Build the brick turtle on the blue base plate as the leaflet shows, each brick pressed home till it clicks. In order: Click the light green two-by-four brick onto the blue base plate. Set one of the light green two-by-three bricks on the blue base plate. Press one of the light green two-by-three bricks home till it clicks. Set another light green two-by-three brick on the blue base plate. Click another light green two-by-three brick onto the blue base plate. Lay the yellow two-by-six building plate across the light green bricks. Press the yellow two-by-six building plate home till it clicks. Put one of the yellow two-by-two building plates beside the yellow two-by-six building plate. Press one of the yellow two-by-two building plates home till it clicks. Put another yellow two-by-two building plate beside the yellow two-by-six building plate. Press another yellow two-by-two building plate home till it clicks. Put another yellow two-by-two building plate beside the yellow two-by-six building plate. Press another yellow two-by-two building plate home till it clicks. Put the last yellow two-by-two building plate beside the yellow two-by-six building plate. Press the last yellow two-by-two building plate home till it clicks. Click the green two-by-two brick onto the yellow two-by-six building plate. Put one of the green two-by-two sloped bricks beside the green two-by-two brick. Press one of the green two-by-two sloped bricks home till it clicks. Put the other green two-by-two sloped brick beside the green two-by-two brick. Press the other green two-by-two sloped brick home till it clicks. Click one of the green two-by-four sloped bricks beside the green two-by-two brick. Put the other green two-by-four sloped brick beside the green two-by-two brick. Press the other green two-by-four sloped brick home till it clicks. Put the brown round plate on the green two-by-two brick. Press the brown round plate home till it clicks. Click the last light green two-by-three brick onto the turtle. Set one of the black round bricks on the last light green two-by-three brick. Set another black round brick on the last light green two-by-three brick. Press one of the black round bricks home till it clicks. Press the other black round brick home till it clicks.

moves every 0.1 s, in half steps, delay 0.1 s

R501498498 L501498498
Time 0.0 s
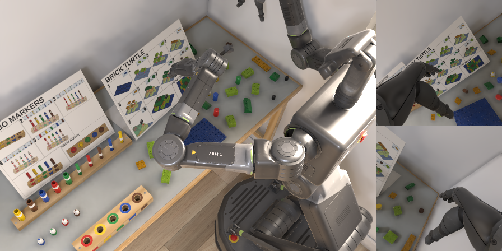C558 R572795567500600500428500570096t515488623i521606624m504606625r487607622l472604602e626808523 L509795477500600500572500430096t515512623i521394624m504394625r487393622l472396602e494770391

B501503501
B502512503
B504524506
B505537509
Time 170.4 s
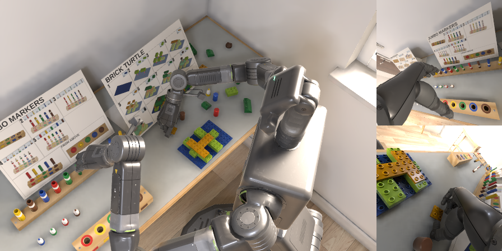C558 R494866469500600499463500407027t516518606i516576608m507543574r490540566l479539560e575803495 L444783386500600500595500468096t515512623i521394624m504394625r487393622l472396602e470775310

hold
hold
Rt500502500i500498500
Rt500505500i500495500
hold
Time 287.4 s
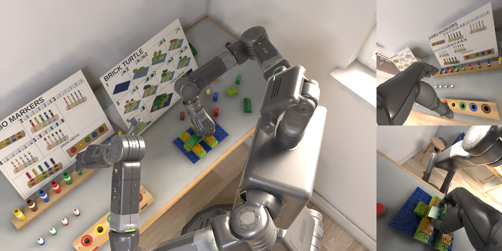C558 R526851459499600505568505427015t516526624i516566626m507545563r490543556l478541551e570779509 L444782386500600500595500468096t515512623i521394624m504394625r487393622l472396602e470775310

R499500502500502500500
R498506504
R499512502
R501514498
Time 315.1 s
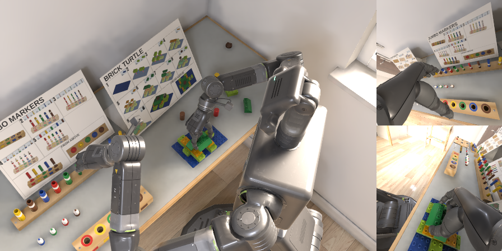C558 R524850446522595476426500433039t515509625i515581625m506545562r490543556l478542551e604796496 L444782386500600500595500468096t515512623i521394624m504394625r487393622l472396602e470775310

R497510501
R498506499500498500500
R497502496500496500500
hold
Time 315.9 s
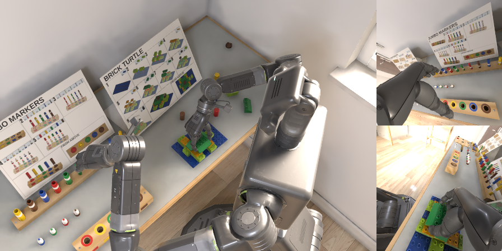C558 R524853446522595476426500433039t515509625i515582625m506545562r490543556l478542551e603797496 L444782386500600500595500468096t515512623i521394624m504394625r487393622l472396602e470775310

R500500500
R497502496500502500500
R497510496
R499516497
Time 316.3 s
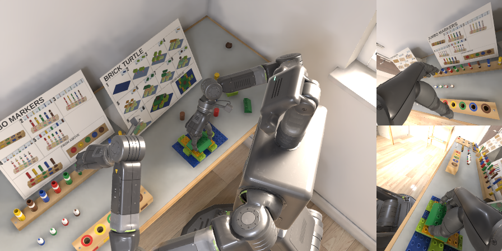C558 R524853447522595477426500433039t515509625i515581625m506545562r490543556l478542551e603797496 L444782386500600500595500468096t515512623i521394624m504394625r487393622l472396602e470775310

R501520498
R501518498
hold
R504516497
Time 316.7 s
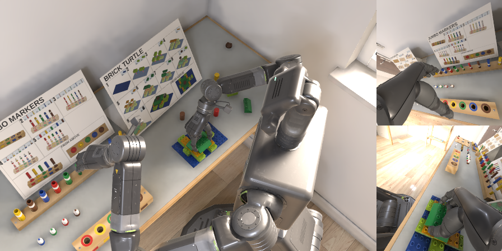C558 R524854446522595477426500433040t516507624i516580625m506545562r490543556l478542551e603798495 L444782386500600500595500468096t515512623i521394624m504394625r487393622l472396602e470775310

R504506497500498500500
R504498497
R502498496498498499500
hold
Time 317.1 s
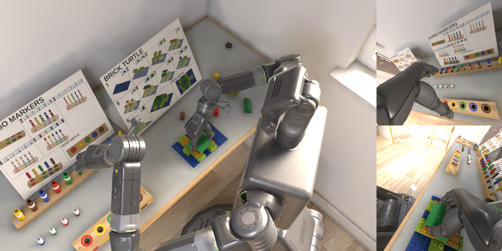C558 R524853446522595477427501432040t516508624i515580625m506545562r490543556l478542551e603798496 L444782386500600500595500468096t515512623i521394624m504394625r487393622l472396602e470775310

hold
R502498496t500517499i501485498
R501496498t500504500i500496500
R501496498t500499500i500501500
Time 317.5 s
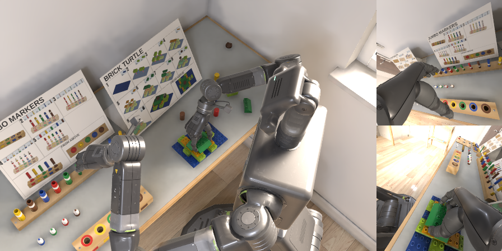C558 R524853446522595477427500432041t515507624i515581625m506545562r490543556l478542551e603798496 L444782386500600500595500468096t515512623i521394624m504394625r487393622l472396602e470775310

Rt500498500i500501500
R501488498t500498500i500501500
R501476498t500498500i500502500
R500468500t500495500i500508500m500499503r500499502l500499501
R498468499t500497500m500499506r500496503l500500503
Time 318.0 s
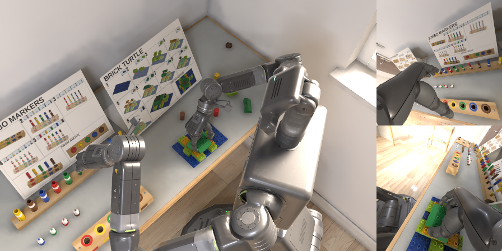C558 R524851446522595477427500432045t515504624i515584625m506545562r490543556l478542551e603796497 L444782386500600500595500468096t515512623i521394624m504394625r487393622l472396602e470775310

R499478497t500499500m500500507r500499505l500499504
Rt500501500m500500506r500499504l501497504
Rm500500506r500501505l501498505
R500498500r500499505
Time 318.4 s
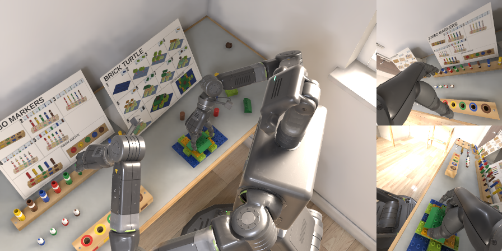C558 R524847446522595477427500432050t515502624i515590625m506544569r490541560l478540555e603795498 L444782386500600500595500468096t515512623i521394624m504394625r487393622l472396602e470775310

Rt500501500
R500498500504500505500t500505500i501494500m500500501r500499503l500500502
R501500498510500510500t500511500i500488500
R504500497515500515500t500511500i500487500r500500501
